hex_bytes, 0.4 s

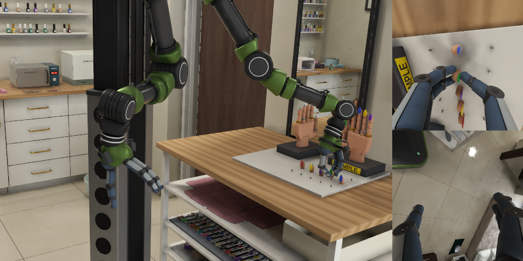R -140 496 1143, 46 87 -19, 80 -50 -33, 126, tips 0 -75 146, 12 74 147, -12 74 147. L 522 597 1649, 19 98 10, -86 22 -46, 7, tips 0 13 145, 12 -11 147, -12 -11 147. Base. Camera 637, 1 27 96, 100 -4 0

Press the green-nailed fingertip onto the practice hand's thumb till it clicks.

80080080080080080000080080080080080080080080080079470D6ED9628DCAA9FFF80080080080080F7FE800800800800800800
